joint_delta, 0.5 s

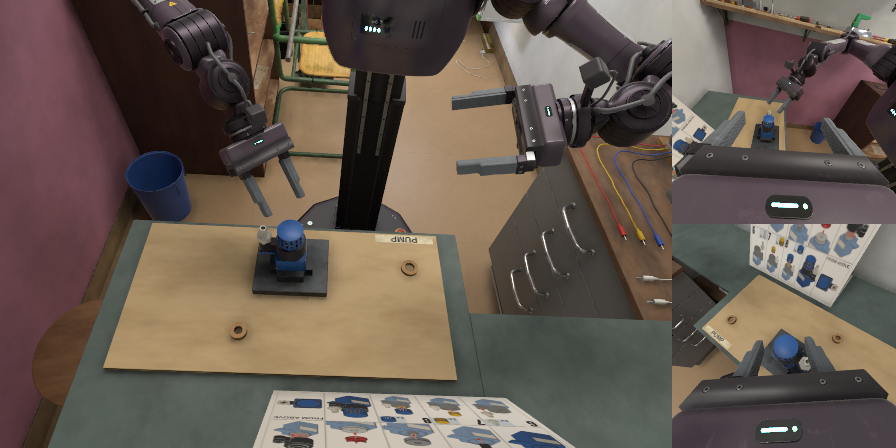R joints 107 82 -114 133 -38 -6 -89, 464 -166 217, 50 50 -71, 71 -70 0, 58. L joints 47 60 -25 113 -62 40 -112, 447 96 393, -1 -96 -29, -99 -2 10, 110. Torso joints 804. Base. Camera 910 -61 783, -59 -1 -81, -10 99 6

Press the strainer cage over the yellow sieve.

R549590557544402567513522 L502499498497499499499500 B500500500
